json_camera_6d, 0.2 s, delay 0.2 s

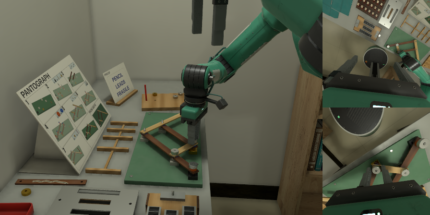R 105 99 1053, 0 91 41, -45 36 -81, 31. L 91 -150 654, 1 92 40, -21 -39 90, 110. Base. Camera 1361, 0 -92 -40
{"right": {"position": [0.105, 0.099, 1.053], "rotation": [0.891, 0.184, -0.415, -0.454, 0.362, -0.814], "gripper": 0.031}, "left": {"position": [0.091, -0.150, 0.654], "rotation": [-0.977, 0.092, -0.195, -0.215, -0.387, 0.897], "gripper": 0.110}, "base": [0.000, 0.000, 0.000]}

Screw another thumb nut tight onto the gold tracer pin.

{"right": {"position": [0.104, 0.098, 1.054], "rotation": [0.960, -0.116, 0.256, 0.281, 0.384, -0.880], "gripper": 0.031}, "left": {"position": [0.091, -0.150, 0.654], "rotation": [-0.977, 0.092, -0.194, -0.215, -0.387, 0.897], "gripper": 0.110}, "base": [0.000, 0.000, 0.000]}
